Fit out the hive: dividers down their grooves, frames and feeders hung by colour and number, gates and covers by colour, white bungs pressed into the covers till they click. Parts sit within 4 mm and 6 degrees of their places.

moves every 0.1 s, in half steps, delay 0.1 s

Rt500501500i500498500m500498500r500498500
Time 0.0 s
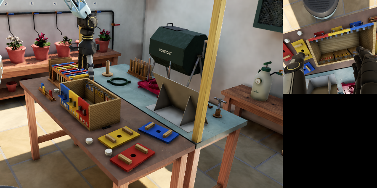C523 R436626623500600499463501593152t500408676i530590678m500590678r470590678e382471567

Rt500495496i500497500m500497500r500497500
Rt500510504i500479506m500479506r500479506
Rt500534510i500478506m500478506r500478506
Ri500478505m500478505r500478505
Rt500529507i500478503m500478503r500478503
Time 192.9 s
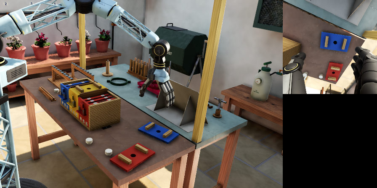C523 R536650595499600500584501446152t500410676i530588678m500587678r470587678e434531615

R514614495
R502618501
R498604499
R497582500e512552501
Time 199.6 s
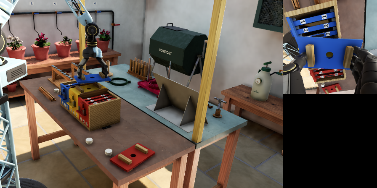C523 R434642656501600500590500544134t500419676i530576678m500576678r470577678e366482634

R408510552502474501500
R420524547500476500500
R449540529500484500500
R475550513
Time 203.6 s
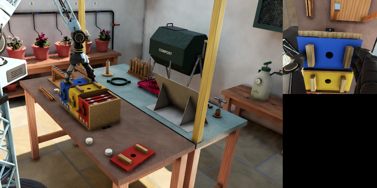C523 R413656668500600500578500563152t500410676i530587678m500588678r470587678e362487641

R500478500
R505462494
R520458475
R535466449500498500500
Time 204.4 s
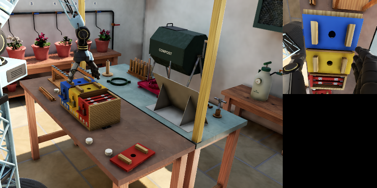C523 R425648652500600501577500564152t500410676i530587678m500588678r470587678e368480631

R569498402500496500500
R568500403
R568500403498496499500e554502461
R568500403498496499500e550504463
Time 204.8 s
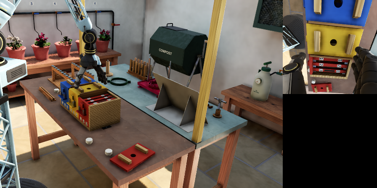C523 R438648631499600501575500566152t500410676i530587678m500588678r470587678e381479620

R568500403498496499500
R568500403
R568500403500496500500
R567500405500496500500
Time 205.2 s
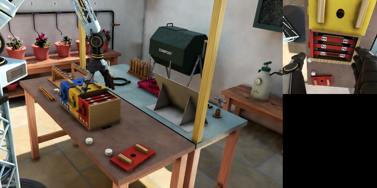C523 R452648611500600500573500568152t500410676i530587678m500588678r470587678e392480611

R568500403
R568500403498496499500
R568500403
R568500403500496500500
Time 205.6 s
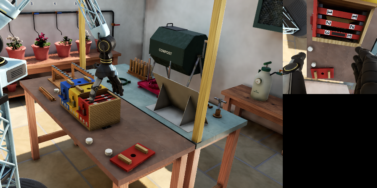C523 R466648591500600500571500571152t500410676i530587678m500588678r470587678e403482600

R568500403e546520455
R568500403498496499500
R567500405498496499500
R568500403
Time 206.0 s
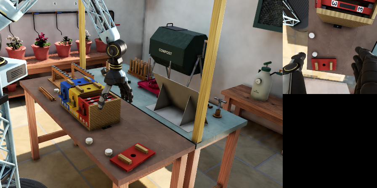C523 R480648570499600500569501573152t500410676i530587678m500588678r470587678e413486589

R568500403501498498500
R568500403501496498500
R568498403498496499500
R567506405498496499500
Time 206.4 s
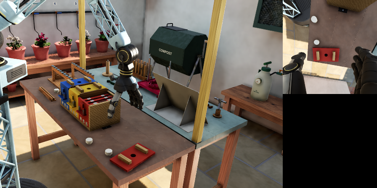C523 R494648550499600500567500574152t500410676i530587678m500588678r470587678e422491577

R563524413
R553548422500498497500
R534580450e555568469
R514604478500498500500
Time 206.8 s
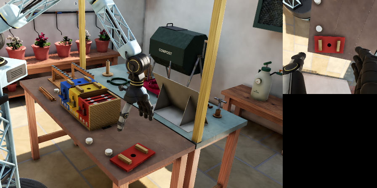C523 R506654532500600500565500576152t500410676i530587678m500588678r470587678e432501566

R504616495
R500612500
R496594502
R498566503
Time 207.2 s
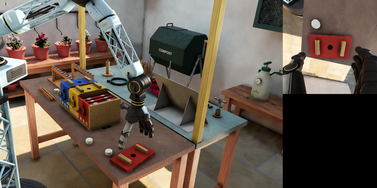C523 R507677531498600500565501576152t500410676i530587678m500588678r470587678e442517563

R499532502500500497500
hold
hold
hold
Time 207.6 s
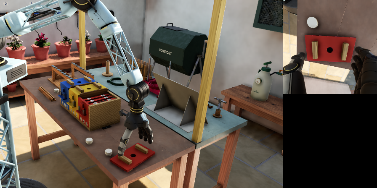C523 R507683531500600500565500576152t500410676i530587678m500588678r470587678e445522561

R499518502
R499534502
R499540502
R500534500
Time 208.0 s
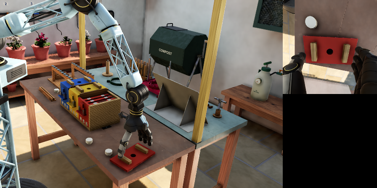C523 R507688531500600500565501576152t500410676i530587678m500588678r470587678e446525561

R497532500
R499530502
R502518501
hold
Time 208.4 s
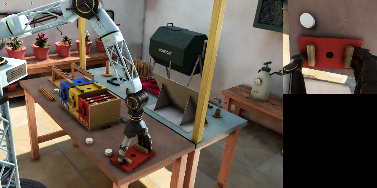C523 R507695531500600500565501576152t500410676i530587678m500588678r470587678e448530559

hold
Rt500502500i500498500m500498500r500498500
Rt500505500i500495500m500494500r500495500
Rt500505500i500495500r500495500
Rt500504500i500495500m500495500r500495500
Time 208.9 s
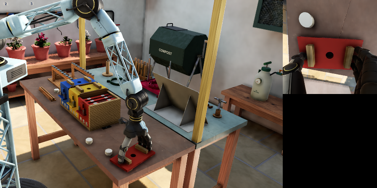C523 R507695531500600500565500576146t500414676i530584678m500583678r470584678e448531559

Rt500503500i500495500m500495500r500495500
Rt500503500i500495500m500495500r500496500
Rt500503500i500496500m500495500r500496500
R498500499500502500500t500498500i500501500m500501500r500495500
Ri500501500
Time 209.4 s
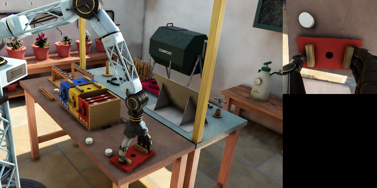C523 R507695531500600500565500576138t500416676i530578678m500577678r470578678e448531559

R500500500500500500500t500506502i500497501m500496501r500498501
Rt500521504i500489502m500489502r500493502
Rt500533504i500484502m500483502r500487502
R500498500t500535503i500483502m500482502r500483502
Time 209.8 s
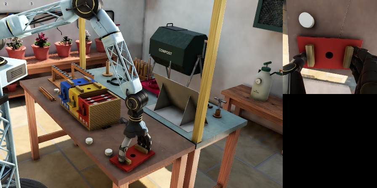C523 R507695531500600500565500576136t500417676i530577678m500577678r470577678e448530559

R500494500i500482502m500481502r500482502
R500484500e496490512
R500464500
R499442502
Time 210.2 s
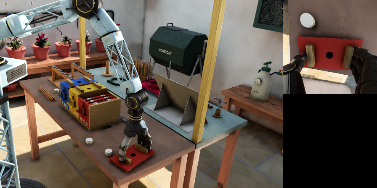C523 R507694531500600500565500576134t500419676i530577678m500577678r470577678e448530560

R500414500
R498394499
R503384500
R500384500
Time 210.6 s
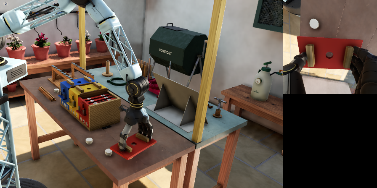C523 R507678531500600500565500576134t500419676i530577678m500577678r470576678e443518562

R500384500e455432518
R498386503e453434521
R486396525
R471412546499502502500
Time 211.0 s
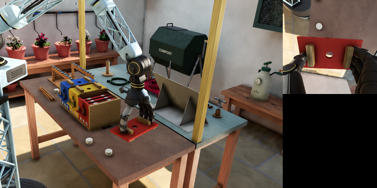C523 R506651532501600500565500576134t500419676i530577678m500577678r470576678e433503565

R456446572499504502500
R444476588500506500500
R438496596500506500500
R436498597499506502500
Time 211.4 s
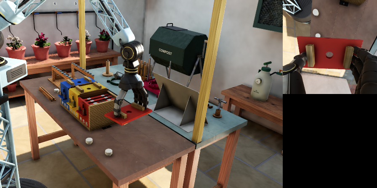C523 R497642547501600500568500574134t500419676i530577678m500577678r470576678e422491574

R435500599500506503500
R438500599502506501500
R438498596502506501500
R438498596500506500500e454480558
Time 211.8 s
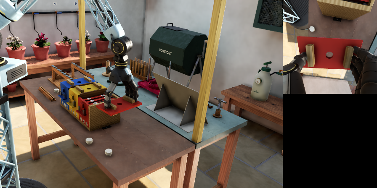C523 R484642568501600500571500570134t500419676i530577678m500577678r470576678e413485585

R438498599499504502500
R438498599500504503500
R436498597500506503500
R438498596502506501500
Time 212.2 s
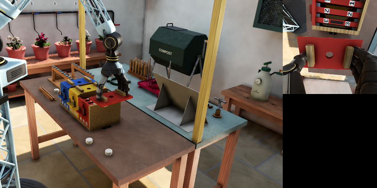C523 R473642586500600499573500568134t500419676i530577678m500577678r470576678e404481597

R436500597500506500500
R439502594500504500500
R442510590502504501500
R450522577502504501500
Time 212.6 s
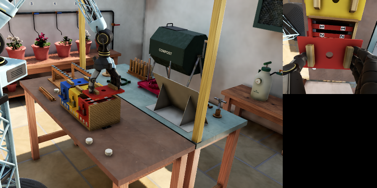C523 R459642608500600500576500565134t500419676i530577678m500577678r470576678e394479607

R466540550
R484550523
R496536505
hold
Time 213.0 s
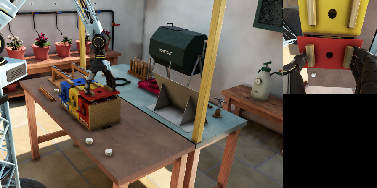C523 R453649617500600500577500563134t500419676i530577678m500577678r470576678e393482614

hold
hold
R501500498500502500500
R501504498
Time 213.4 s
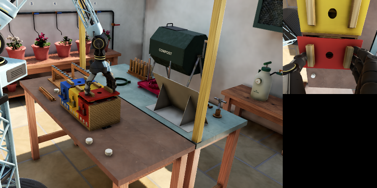C523 R453651618500600500577500563134t500419676i530577678m500577678r470576678e395483614

R500508500498500499500
R499510502
R498510503
R498510503
